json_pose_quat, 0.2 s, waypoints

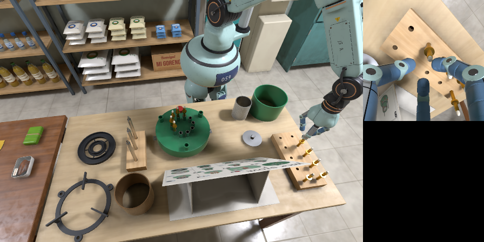R 548 31 131, -1 -1 -100, 99 -16 0, 26, tips 0 -21 146, 18 10 147, -18 10 147. Base. Camera 654 -610 766, -52 30 -80, 52 86 -1
{"arm": {"position": [0.548, 0.031, 0.131], "rotation": [0.001, 0.763, 0.647, -0.005], "gripper": 0.026, "thumb": [0.000, -0.021, 0.146], "index": [0.018, 0.010, 0.147], "middle": [-0.018, 0.010, 0.147]}, "base": [0.000, 0.000, 0.000]}

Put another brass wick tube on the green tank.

{"arm": {"position": [0.556, 0.038, 0.121], "rotation": [0.002, 0.763, 0.646, -0.002], "index": [0.019, 0.011, 0.147], "middle": [-0.019, 0.011, 0.147]}, "base": [-0.001, 0.000, 0.000]}
